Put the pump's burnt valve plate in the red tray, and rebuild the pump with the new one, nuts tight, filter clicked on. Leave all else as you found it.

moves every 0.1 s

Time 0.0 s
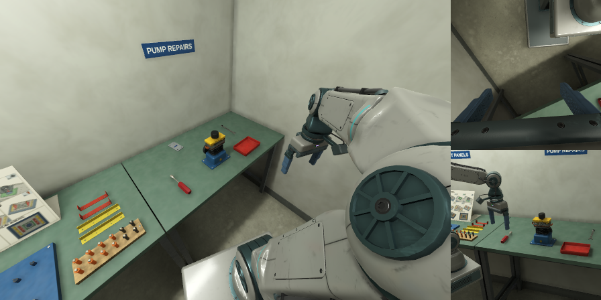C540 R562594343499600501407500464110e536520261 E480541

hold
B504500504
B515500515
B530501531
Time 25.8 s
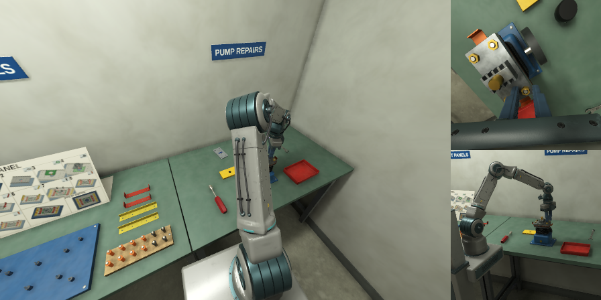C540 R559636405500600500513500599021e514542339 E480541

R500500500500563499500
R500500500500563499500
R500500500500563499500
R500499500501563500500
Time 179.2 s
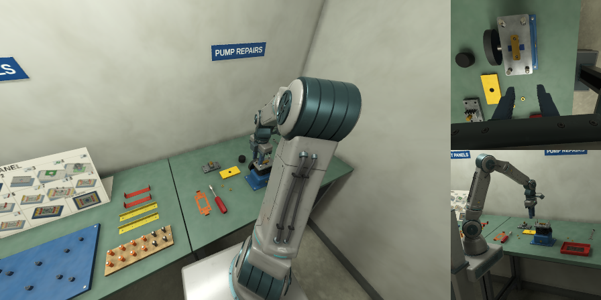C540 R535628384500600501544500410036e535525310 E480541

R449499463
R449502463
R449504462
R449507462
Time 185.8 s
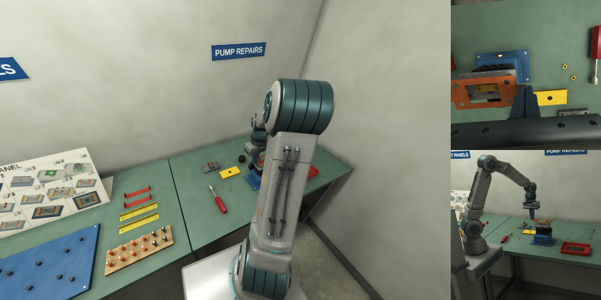C540 R535634388500600500410500456000e530527315 E480541

R500506500
R500506500
R500506500
R500505500
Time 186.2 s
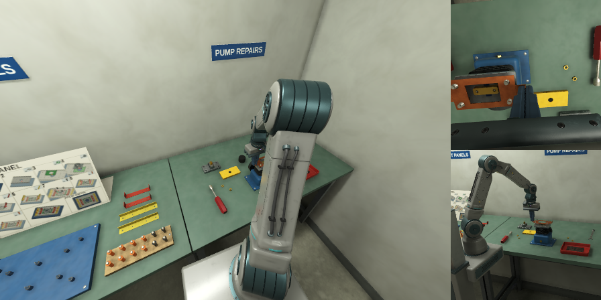C540 R535637388500600500410500456000e531527317 E480541

R500505500
R500505500
R500506500e504502502
R500506500
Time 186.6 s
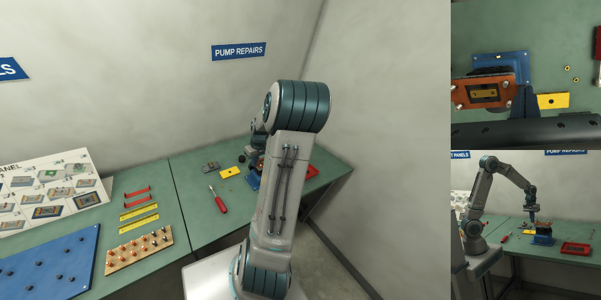C540 R535639388500600500410500456000e531528318 E480541

R500506500
R500504500
hold
hold
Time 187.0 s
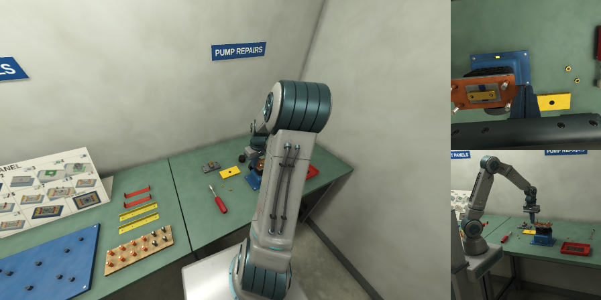C540 R535640388500600500410500456000e532528319 E480541

R500501500500500500515
hold
hold
hold
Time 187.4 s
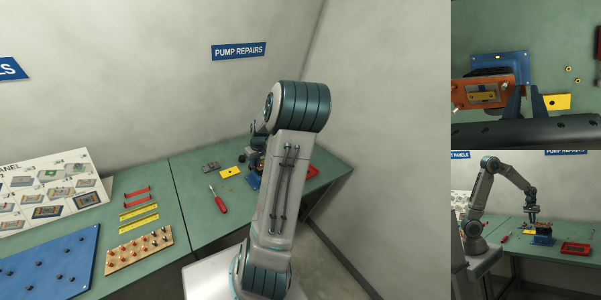C540 R535641388500600500410500456016e532528319 E480541

R500497500
R500487500
R498477501500498500500
R490475505500492500500
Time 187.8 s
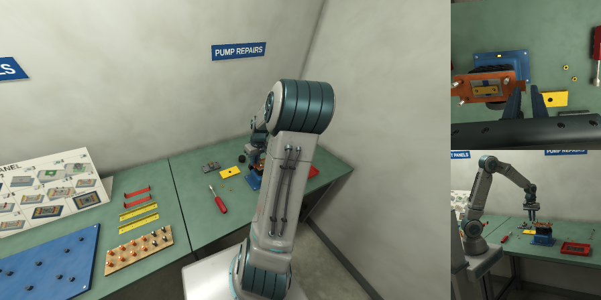C540 R534635388500600500411500454016e531527317 E480541

R478480511500483500540
R463489518500470500540
R453496524500459500540
R448501526500452500540
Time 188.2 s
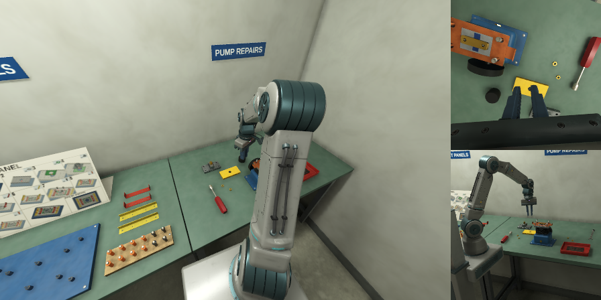C540 R519631396500600500440500420016e529528319 E480541

R449503526500450500540
R449505526500449501540
R449508526500449501540
R449514526500451500520
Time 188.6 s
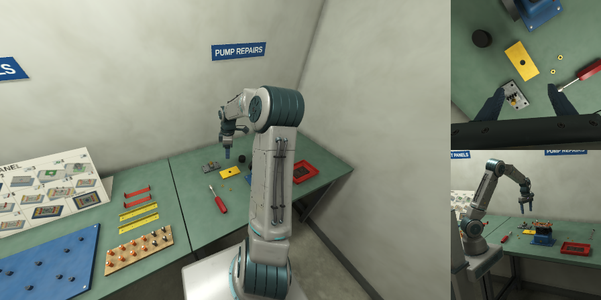C540 R498633406500600500507500400076e527535330 E480541

R449519525500457500500
R452526524500470500500
R456533522500483501500
R466541517
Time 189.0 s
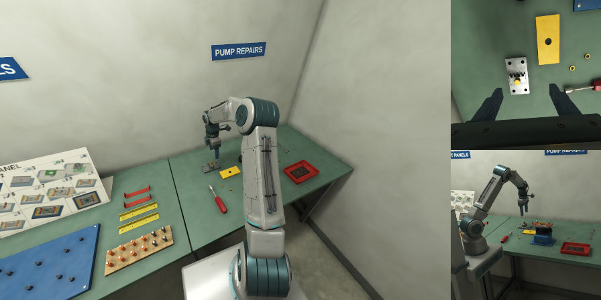C540 R479644415500600499543499410076e520547345 E480541

R476545512
R487541506501500500500
R494532503501500500500
R499518500
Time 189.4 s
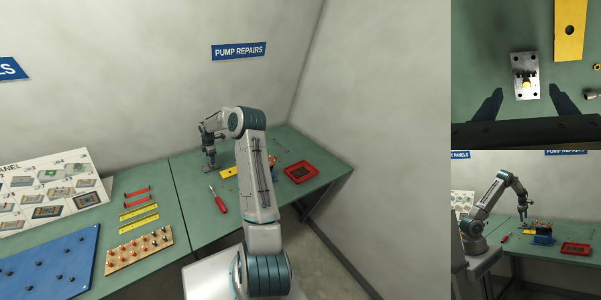C540 R474660417500600500544500410076e515556353 E480541

hold
hold
hold
hold
R500510500
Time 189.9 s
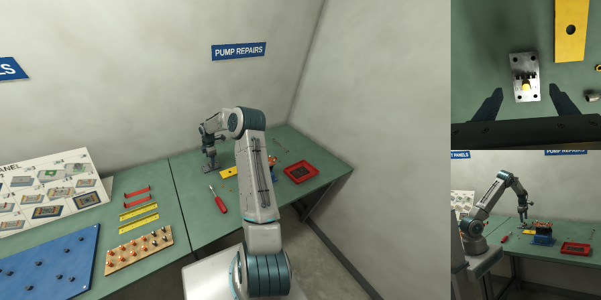C540 R474660417500600500544500410076e515557353 E480541

R501521500
R501530500
R501531500
R500526499
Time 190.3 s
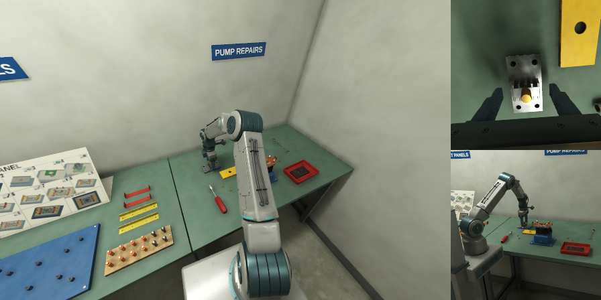C540 R474670417500600500544500410076e514562357 E480541

R500520499
R500510500
R500504500
hold
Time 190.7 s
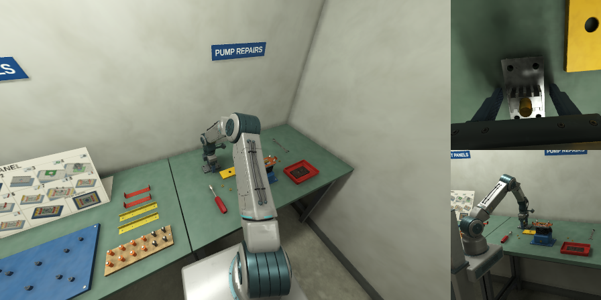C540 R475676417500600500544500410076e514565358 E480541

hold
R500499500500500500460
R500499500500500500460
R500500500500500500460
R500500500500500500490
R500500500500500500490
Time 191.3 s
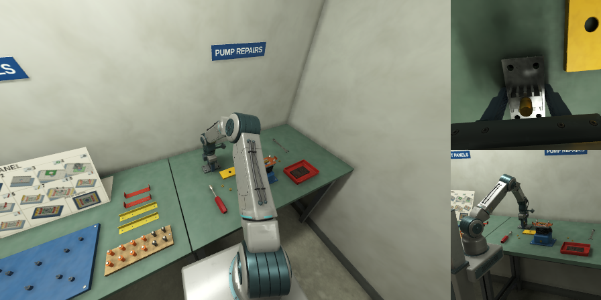C540 R475676417500600500544500410058e514565358 E480541

R500500500500500500490
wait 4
R500487500
R501472500
R505454499
R511444497
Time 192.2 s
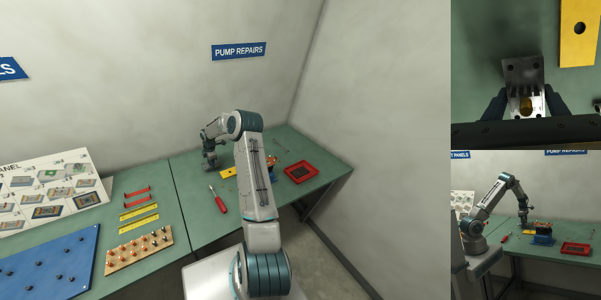C540 R475666417500600500544500410058e515559355 E480541

R519441495
R527443492
R536450490
R543456488
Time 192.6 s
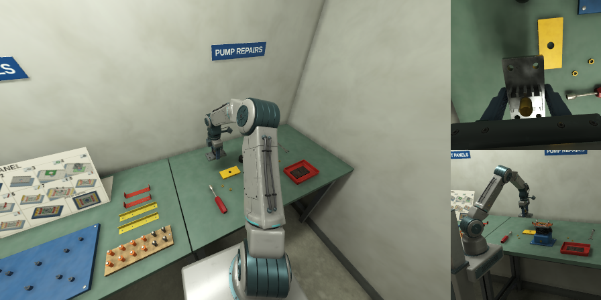C540 R485644414500600500544500410058e523546344 E480541

R549464486
R553470484
R556477483
R558482483
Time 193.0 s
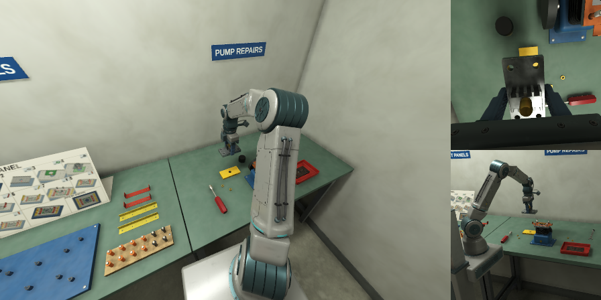C540 R506632408500600500544501410058e532537332 E480541

R559486483
R559489483
R560493483e522492479
R560496483
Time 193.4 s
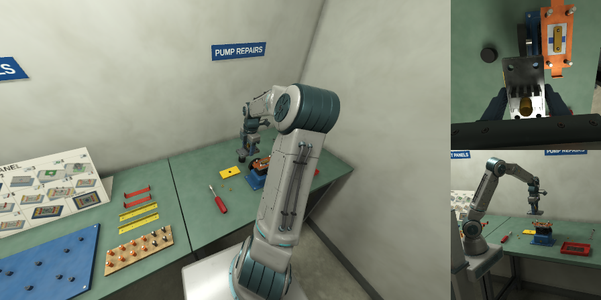C540 R530627402500600500544500410058e541532323 E480541

R556500483
R548504486
R531511490
R517516495
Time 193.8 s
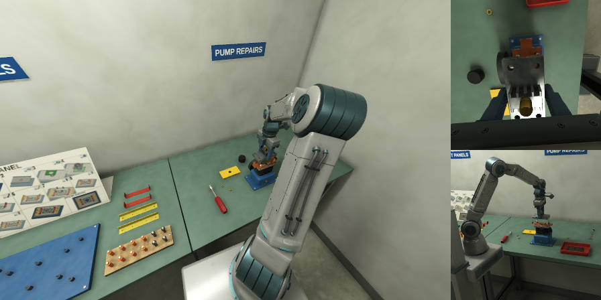C540 R549629397500600500544500410058e547531318 E480541

R506512498
hold
hold
hold
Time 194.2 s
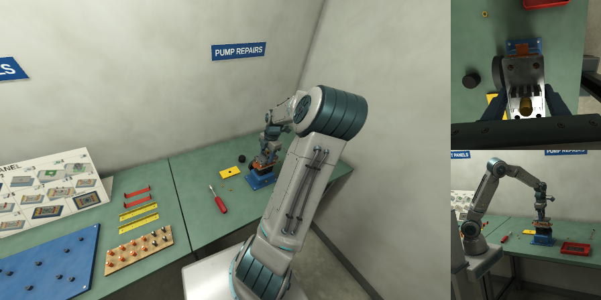C540 R551633396500600500544500410058e548532319 E480541

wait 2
R500500500500499500500
R500502500
R500504500
R500505500
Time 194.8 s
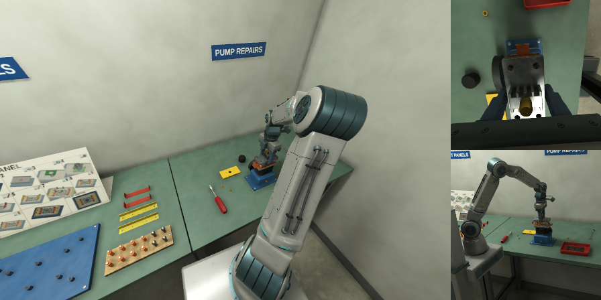C540 R551634396500600500545500410058e548532319 E480541

R499505500
R499505500
R500505500
R500505500
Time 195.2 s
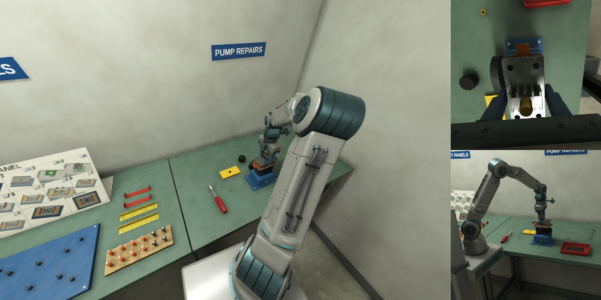C540 R551636396500600500544500410058e549533320 E480541

R500505500
R499505500
R499505500
R500505500
